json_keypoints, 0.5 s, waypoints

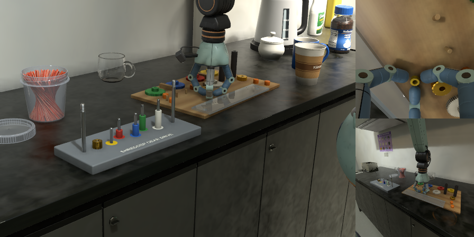R 452 55 10, 1 0 -100, 67 -74 1, 21, tips 0 -19 133, 16 9 133, -16 9 133. Base. Camera -505 1048 447, 69 -64 -34, -67 -74 3
{"arm": {"points": [450.6, 55.1, 129.6, 437.9, 70.2, 9.5, 465.3, 40.2, 9.7], "thumb": [0.0, -18.7, 132.7], "index": [15.5, 9.3, 132.7], "middle": [-15.8, 9.1, 132.7]}, "base": [0.0, 0.0, 0.000]}

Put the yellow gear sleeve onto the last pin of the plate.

{"arm": {"points": [450.5, 55.1, 129.3, 441.7, 66.0, 9.3, 461.4, 44.3, 9.4], "thumb": [0.0, -12.6, 132.7], "index": [11.5, 6.3, 132.7], "middle": [-10.3, 5.8, 132.8]}, "base": [-0.2, -0.2, 0.000]}
